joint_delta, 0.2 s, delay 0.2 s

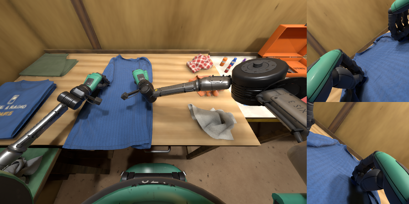R joints 89 13 -115 87 -10 -56 113, 613 101 847, 60 21 -77, 73 26 63, 0, tips 16 52 119, 22 56 125, 3 56 125, -13 51 122, -28 53 109. L joints 7 51 -14 109 19 -17 30, 581 269 848, 61 -15 -78, -75 20 -62, 0, tips 14 -43 124, 21 -49 125, 6 -48 126, -12 -47 122, -28 -49 110. Torso joints 226. Base. Head 0 46. Camera 142 0 1266, 59 0 -81, 0 -100 0

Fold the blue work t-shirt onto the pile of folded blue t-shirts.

R532515499524526504492501t503518490i498482492m501490496r500499500l500501500 L522530496506529488507500t506467481i497520490m499512493r500500500l500500500 B500500500 E500499
